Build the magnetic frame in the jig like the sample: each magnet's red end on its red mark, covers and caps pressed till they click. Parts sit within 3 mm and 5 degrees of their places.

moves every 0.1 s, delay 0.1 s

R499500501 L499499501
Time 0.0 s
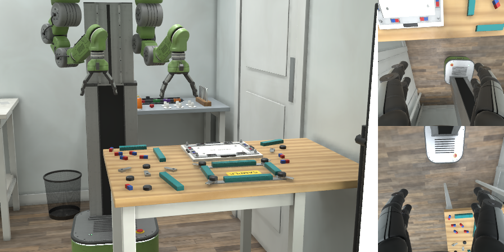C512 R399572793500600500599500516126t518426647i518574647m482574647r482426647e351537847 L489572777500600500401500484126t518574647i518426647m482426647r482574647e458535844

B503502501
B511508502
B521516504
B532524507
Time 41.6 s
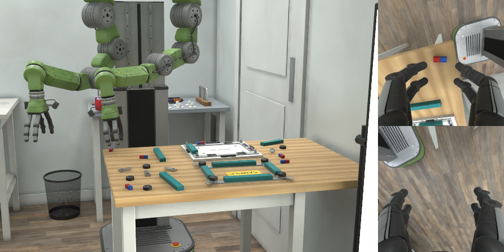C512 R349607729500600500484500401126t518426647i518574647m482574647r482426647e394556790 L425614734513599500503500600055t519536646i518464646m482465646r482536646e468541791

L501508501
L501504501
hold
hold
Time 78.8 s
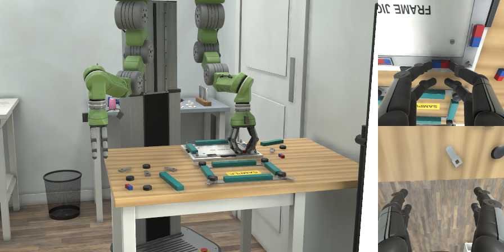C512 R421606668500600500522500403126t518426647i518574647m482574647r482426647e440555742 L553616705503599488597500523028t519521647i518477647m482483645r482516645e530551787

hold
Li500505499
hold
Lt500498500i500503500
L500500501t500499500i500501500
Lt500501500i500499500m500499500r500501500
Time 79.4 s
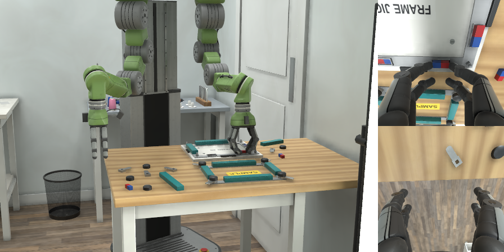C512 R421606668500600500522500403126t518426647i518574647m482574647r482426647e440555742 L553617705503599488597500523029t519522647i518477647m482481646r482518646e530552787

Lt500502500i500498500m500498500r500502500
L500498502t500503500i500497500m500497500r500503500
L500495502t500503500i500497500m500496500r500504500
L500491501t500508499i500492499m500491500r500511500
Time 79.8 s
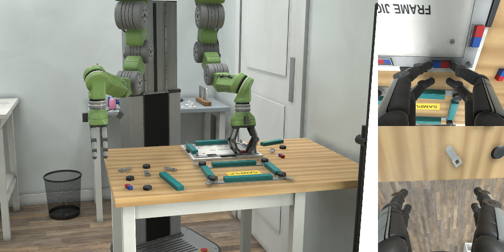C512 R421606668500600500522500403126t518426647i518574647m482574647r482426647e440555742 L553617705503599488597500523032t519523647i518475647m482479646r482519646e530551787

L501486501t500512499i500489499m500486500r500515500
L504484501500496500500i500491499
L511485502500488500500t500505500r500508500
L519488504500478500500e505497497
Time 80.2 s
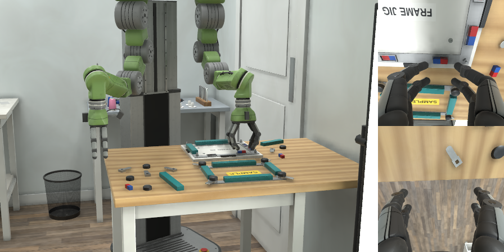C512 R421606668500600500522500403126t518426647i518574647m482574647r482426647e440555742 L554611705503599488597500525053t519535646i518465647m482467646r482532646e530550787

L529494505500469500500e507498495
L535497505500462500500e509496493
L538498506500458500500
L538499506500457500500
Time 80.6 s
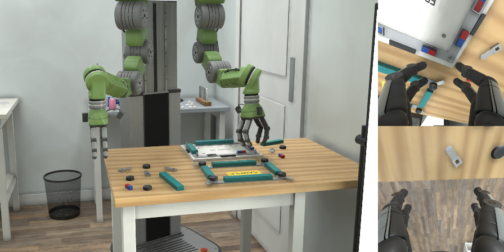C512 R421606668500600500522500403126t518426647i518574647m482574647r482426647e440555742 L565608707507599491577500563056t519536647i518464646m482464646r482535646e533548785

L538500506500457499500
L538501506500458499500
L537502507500458500500
L534505506500462500500
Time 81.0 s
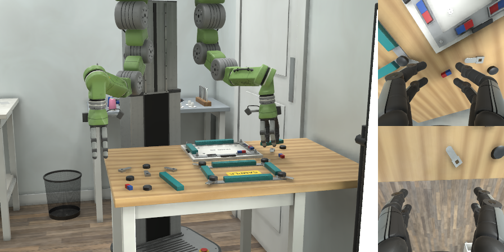C512 R421606668500600500522500403126t518426647i518574647m482574647r482426647e440555742 L582609709512599497524500597056t519536647i518464646m482464646r482535646e539545779

L528510505500469499500
L519514504500479499500
L509515502499489499500
L503513501
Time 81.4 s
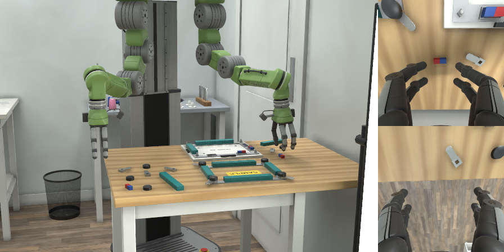C512 R421606668500600500522500403126t518426647i518574647m482574647r482426647e440555742 L594613711511599503477499597056t519536647i518464646m482464646r482535646e546542774

L500510501
L499506501500500500500
hold
hold
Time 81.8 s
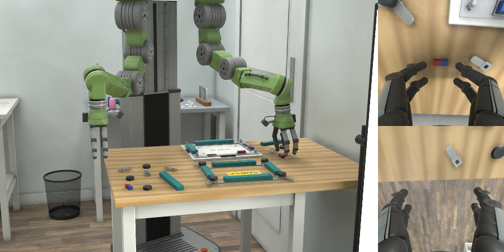C512 R421606668500600500522500403126t518426647i518574647m482574647r482426647e440555742 L595618711512599503474500597056t519536647i518464646m482464646r482535646e547544774

hold
L501505501t500495500i500505500m500505500r500495500
L502510501t500489500i500511500m500511500r500489500
L501508501t500488500i500512500m500512500r500488500
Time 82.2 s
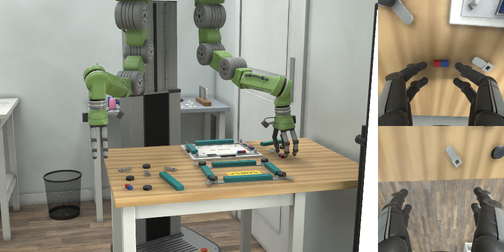C512 R421606668500600500522500403126t518426647i518574647m482574647r482426647e440555742 L595619711512599504474500597052t519534647i518465646m482466646r482534646e547544773

L500503500t500489500i500512500m500512500r500489500
Lt500497499i500505499m500504499r500496499
Lt500493498i500510498m500509498r500491498
Lt500489496i500516495m500514495r500485495
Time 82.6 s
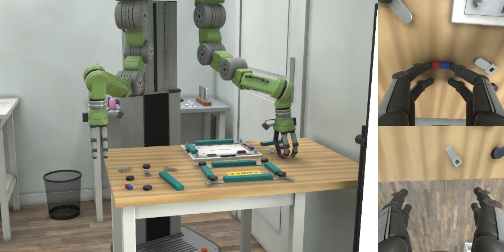C512 R421606668500600500522500403126t518426647i518574647m482574647r482426647e440555742 L595621711512599503474500597031t519523646i518476646m482478646r482522646e547544773

L500500502t500488496i500517495m500515495r500484495
L500497502t500489497i500517495
L500492502t500489497i500517495m500506499
L498485503t500493498i500511497m500497502r500503502
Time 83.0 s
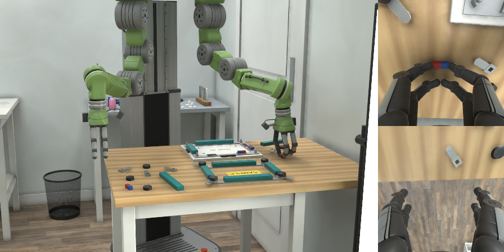C512 R421606668500600500522500403126t518426647i518574647m482574647r482426647e440555742 L595620711512599503474500597027t519521646i518478646m482492641r482507641e547544773

L493480507t500496499i500506499m500491504r500509504
L483479518t500497499i500505499m500490503r500510504
L473480529i500505499
L464484538500501500500m500497501
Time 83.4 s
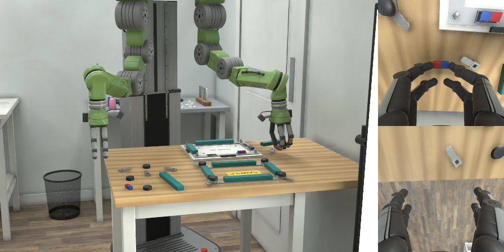C512 R421606668500600500522500403126t518426647i518574647m482574647r482426647e440555742 L590612716512599503474500597028t519521646i518477646m482484645r482515645e543544778

L459489542t500495499i500507498m500501500r500499500e469506545
L457495544501501500500t500492498i500511497m500505499r500495498
L458500543501501501500t500491497i500513496m500507498r500493497
L466505536501501501500t500491497m500506498
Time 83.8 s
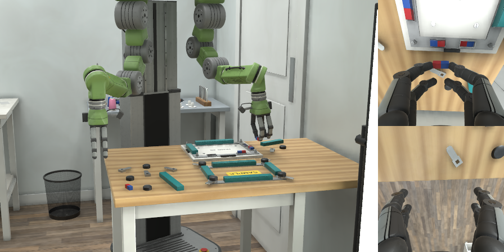C512 R421606669500600500522500403126t518426647i518574647m482574647r482426647e440555742 L573608734513599502476501597028t519521646i518477646m482485644r482514644e530546798

L474509528501501501500m500503499r500497499
L484512517t500493498i500510497m500499500r500501501
L493513508t500496499i500506499m500494502r500506503
L498510503
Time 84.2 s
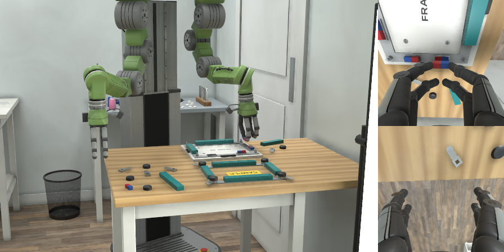C512 R421606668500600500522500403126t518426647i518574647m482574647r482426647e440555742 L563612744512599503477500597028t519521646i518477646m482489643r482511643e523546811

L499506501
L500503501t500497499i500506498m500497501
L500501501r500502500
hold
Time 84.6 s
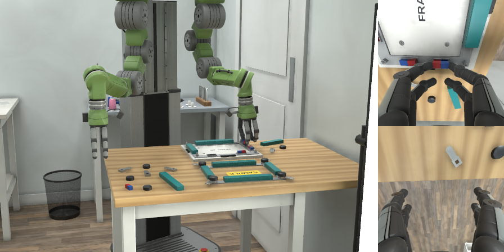C512 R421606668500600500522500403126t518426647i518574647m482574647r482426647e440555742 L563615744512599503477500597028t519521646i518477647m482483645r482516645e523546811

Lt500495499i500507499m500501500r500500499
Li500506499r500499500
L500501501
L500502501500501500500i500507498
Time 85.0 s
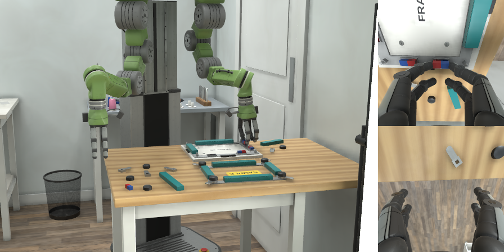C512 R421606668500600500522500403126t518426647i518574647m482574647r482426647e440555742 L563615744512599503477500597028t519521647i518477647m482484645r482516645e523547811

L500503500
L500503500
L500503501t500496499i500506498m500499500r500501500
Lt500497499i500505498m500498500r500502500
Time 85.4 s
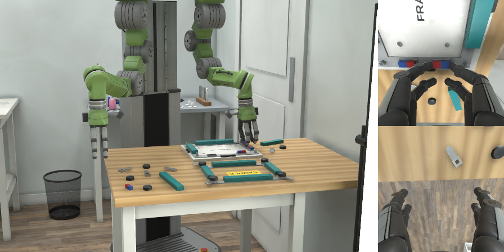C512 R421606668500600500522500403126t518426647i518574647m482574647r482426647e440555742 L563616744512599503478500597028t519521647i518477647m482484645r482516645e523547811

L500501501i500504499
Lm500498500r500502500
Lt500495499i500507499m500501500r500499500
hold
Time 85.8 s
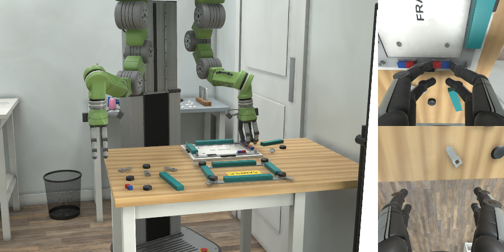C512 R421606668500600500522500403126t518426647i518574647m482574647r482426647e440555742 L563617744512599503478500597029t519521647i518477647m482482645r482518645e523547811

Rt500503500i500497500m500497500r500502500 Lt500496499i500505499
R502499498t500508500i500492500m500492500r500508500 Lt500499499i500502499m500499500r500501500
R504500493500499500500t500512500i500488500m500488500r500512500 Lt500501500i500499500m500498500r500502500
R509500483499496501500t500511500i500489500m500489500r500511500 Lt500502500i500498500m500497500r500503500
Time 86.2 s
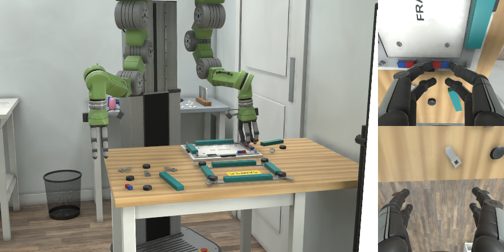C512 R422606667500600500523500403121t518432647i518568647m482568647r482431647e440555742 L563617744512599503478500597029t519522647i518477647m482483645r482517645e523547811

R515500472499494502500t500508500i500489500m500489500r500511500 Lt500502500i500498500m500497500r500503500
R520501463499493502500t500506500i500489500m500489500r500511500 Lt500503500i500497500m500496500r500504500
R523501458498493502500t500505500i500489500m500489500r500511500 Lt500506500i500495500m500493501r500507501
R523501456498492503500t500505500i500489500m500489500r500511500 Lt500505500i500497500m500493501r500507501
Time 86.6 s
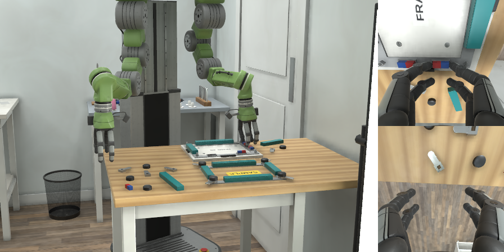C512 R427607657498600500530501405098t518442647i518556647m482556647r482444647e439555732 L563617744512599503478500597034t519524647i518474647m482480645r482520645e523547811

R524501456498492503500t500507500i500489500m500489500r500511500 L500501501m500494501r500506501
R524500456498492502500t500508500i500489500m500489500r500511500
R524500456497492502500t500509500i500490500m500490500r500511500 L500499502
R524502456497491502500t500509500i500495500m500495500r500505500 L500492502r500502500
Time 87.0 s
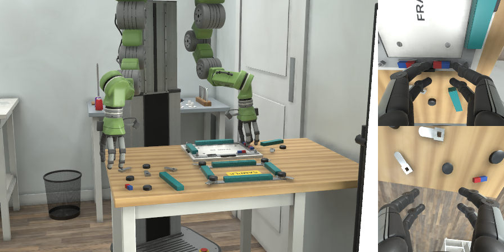C512 R439608635493600498542501409075t518451647i518542647m482542647r482458647e442552715 L563617743512599503478500597041t519529647i518472647m482473646r482527646e523547811

R523505458498492502500t500509500i500496500m500496500r500504500 L500483501m500499500
R519509465498493502500t500508500 L500472501
R515513473498494502500t500501500i500492499m500492499r500508499 L502464501500502500500
R509515485t500510498i500480496m500480496r500520496e505494488 L509462501500508500500e502495496
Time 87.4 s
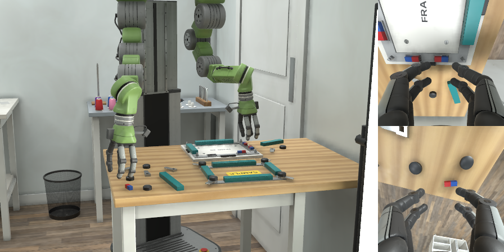C512 R448611617490599495552501415059t518461647i518537647m482537647r482463647e447545699 L563608743512599503478500598042t519529647i518472647m482472646r482529646e522545812

R503515494t500503499i500496499m500496499r500504499e502496493 L518467501501515500500
R500512500t500502500i500505501m500505501r500495501 L530478502502526500500
R500507501i500511502m500511502r500489502 L539489503503535500500
R500505502 L542497506503539501500
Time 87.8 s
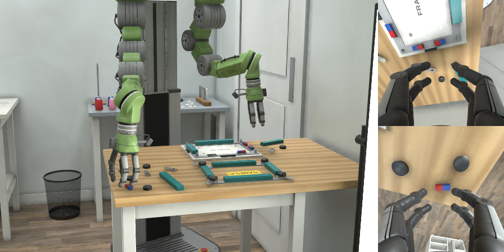C512 R450617614490599494553501415050t518465646i518531646m482531646r482469646e448543694 L573596744512599501508499600042t519529647i518472647m482472646r482529646e524543809

L542499510503541501500
L540500515503542501500
L537500519503543501500
L534499523502542501500
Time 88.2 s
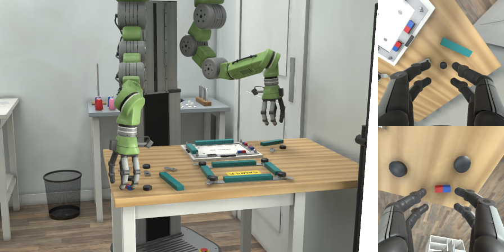C512 R450618614490599494554500416055t518464647i518535647m482535647r482465647e448543694 L590596748509600498564496577042t519529647i518472647m482472646r482529646e530546803

L533499527503542502500
L530500531503542502500
L528500533503542502500
L523499533503538502500
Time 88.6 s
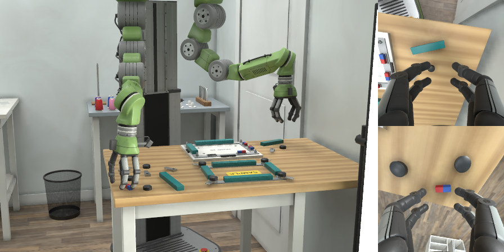C512 R450618614490599494553500416055t518464647i518535647m482535647r482465647e448543694 L604596760504600497597497525042t519529647i518472647m482472646r482529646e537548802

L518499530503531502500
L511499522502521502500
L505500512501511501500
L501500505501504500500
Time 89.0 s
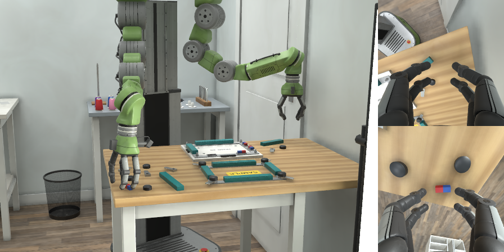C512 R450618614490599494553500415055t518464647i518535647m482535647r482465647e448543694 L611596770499600499599500485042t519529647i518472647m482472646r482529646e542549802

hold
hold
hold
hold
hold
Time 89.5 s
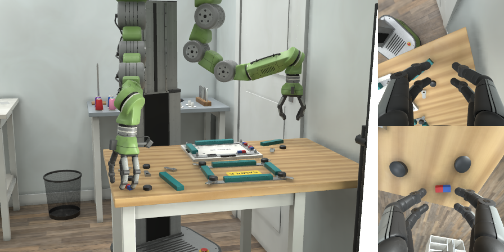C512 R450618614490599494553500415055t518464647i518535647m482535647r482465647e448543694 L611596771500600500599500483042t519529647i518472647m482472646r482529646e542549802

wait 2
R501504499500498500500t500506500i500494500m500494500r500506500
R503508497500497500500t500511500i500489500m500489500r500511500
R502506498t500512500i500488500m500488500r500512500
R500502499t500503499i500498499m500498499r500502499
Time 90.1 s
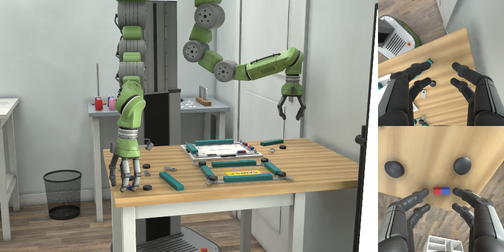C512 R450620614490599494555501417046t518469647i518531647m482531647r482469647e449543693 L611596771500600500599500483042t519529647i518472647m482472646r482529646e542549802

Rt500505499i500491498m500492498r500508498
Rt500509497i500485496m500487496r500513496
Rt500513497i500481495m500482495r500518495 L499500500
Rt500511497
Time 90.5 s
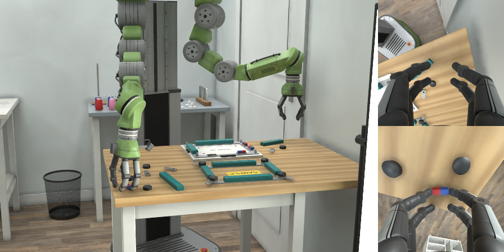C512 R450621613490599494556500417028t518477646i518521645m482518644r482482644e449543692 L611596771500600500599500483042t519529647i518472647m482472646r482529646e542549802

R500497501t500512497i500486496m500491498r500509498
R501492502i500485496
R503485504499499500500
R506480508499497500500t500510497i500485496m500500501r500500501
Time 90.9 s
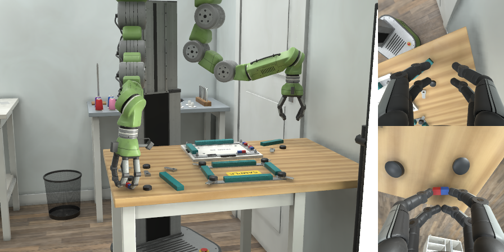C512 R451619613490599494556500417027t518479646i518521646m482507642r482493642e449543693 L611596771500600500599500483042t519529647i518472647m482472646r482529646e542549802

R515479519500492500500t500508498i500488497m500503501r500497501
R524480531501488500500t500506499i500491498m500506502r500494502
R533484540501484500500t500504499i500494498m500508502r500492502
R538489545500482500500t500503499i500495499m500508503r500492503
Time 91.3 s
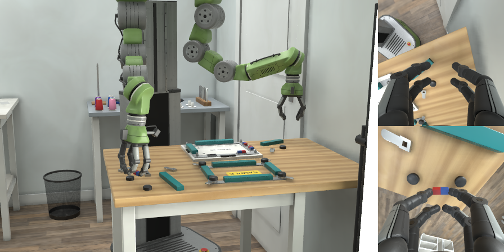C512 R458610623491599492566500425028t518478647i518522646m482511643r482489643e450547702 L611596771500600500599500483042t519529647i518472647m482472646r482529646e542549802

R540494548500481500500t500502499i500497499m500507502r500493502
R540498548501481500500t500503499i500495499m500503501r500497501
R540500547501481500500t500506498i500493498m500498499r500502499
R539501547501481500500t500509497i500489496m500493497r500507497
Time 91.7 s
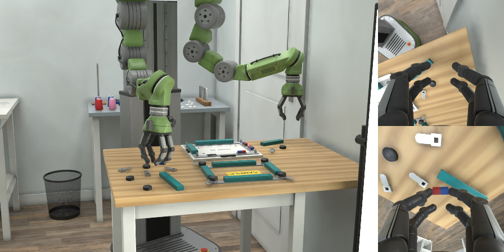C512 R473608640493599489583500444029t518477647i518522646m482518645r482482645e453553720 L611596771500600500599500483042t519529647i518472647m482472646r482529646e542549802

R539500548501480500500t500510497i500487496m500492497r500508497
R539500548501480500500
R540500547501481500500t500510497i500486496m500496499r500504499
R540501547501481499500t500509497i500487496m500499500r500501500
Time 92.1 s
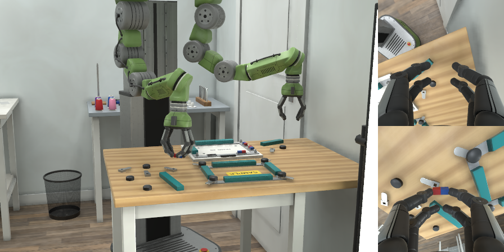C512 R493608663496599488596501473027t518478646i518521646m482510643r482490643e454556734 L611596771500600500599500483042t519529647i518472647m482472646r482529646e542549802

R540500547501480499500t500507498i500489497m500501501r500499501e499500518
R539500547501480499500t500506499i500491498m500504502r500496502e500498515 Le501503500
R539501547501481500500t500505499i500492498m500505502r500495502e502499512
R537503546501482500500t500505499i500493499m500505502r500495502e504501509
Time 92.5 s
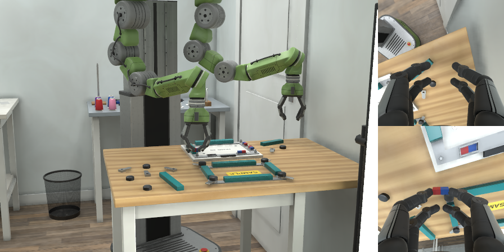C512 R510608683499599487600501501028t518478647i518522646m482511644r482489644e454556742 L611596771500600500599500483042t519529647i518472647m482472646r482529646e542549802

R532505539501484499500t500504499i500495499m500505502r500495502 L499499501
R524509530501488499500t500503499i500496499m500504501r500496501
R515512518500492499500t500502499m500504501r500496501
R506512507i500497499
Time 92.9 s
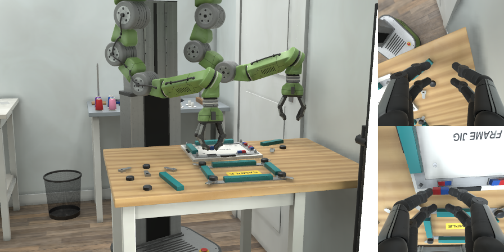C512 R522611698502599488598501522029t518478647i518522647m482517646r482483646e455557745 L611596771500600500599500483042t519529647i518472647m482472646r482529646e543550802

R501510502i500496499
R499507501t500505499i500493498m500498499r500502499
hold
hold
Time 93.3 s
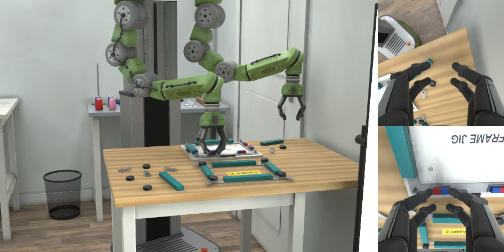C512 R523615699502599488597501524029t518477647i518522647m482518646r482482646e456558746 L611596771500600500599500483042t519529647i518472647m482472646r482529646e543550802

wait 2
R499500500
R498500499
R497500499
hold
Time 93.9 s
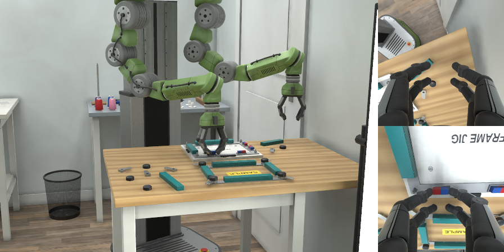C512 R523615699503599488597500523028t518478647i518522647m482516645r482484645e455558746 L611596771500600500599500483042t519529647i518472647m482472646r482529646e543550802

hold
hold
R501499500
hold
R501499499
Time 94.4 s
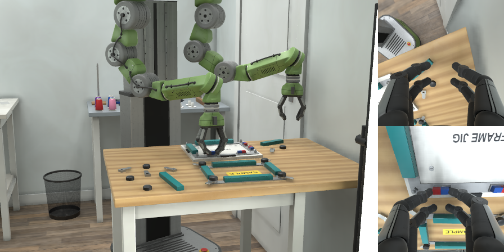C512 R523615698503599488597500523028t518478647i518522647m482516645r482484645e455558746 L611596771500600500599500483042t519529647i518472647m482472646r482529646e543550802

hold
hold
hold
R499500501
R499501501
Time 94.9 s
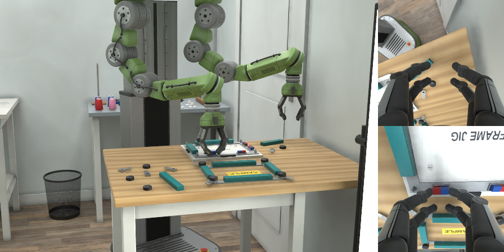C512 R524615698503599488597500523028t518478647i518522647m482516645r482484645e456558745 L611596771500600500599500483042t519529647i518472647m482472646r482529646e543550802

R499502501
R499503500
R499502500
R499501500
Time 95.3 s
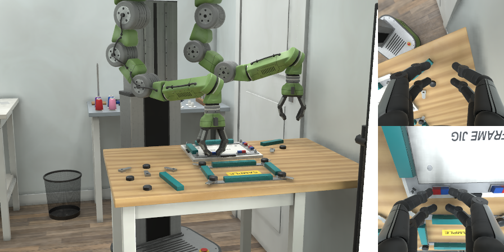C512 R524616698503599488597500523028t518478647i518522647m482516645r482484645e456559745 L611596771500600500599500483042t519529647i518472647m482472646r482529646e543550802

hold
hold
Rt500503499i500495498
R499501501t500501500i500498500
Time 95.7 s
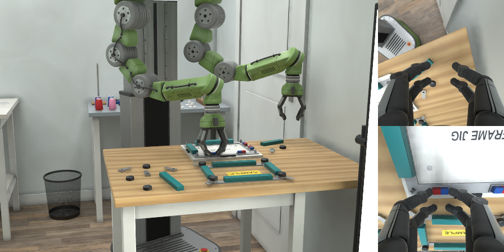C512 R524617698503599488597500523028t518478647i518522647m482516645r482484645e456559745 L611596771500600500599500483042t519529647i518472647m482472646r482529646e543550802

Rt500499500i500501500m500501500r500499500
R498500500t500499500i500502500m500502500r500498500
R498498500t500498500i500502500m500503500r500497500
R499494500t500497500i500503500m500503500r500497500
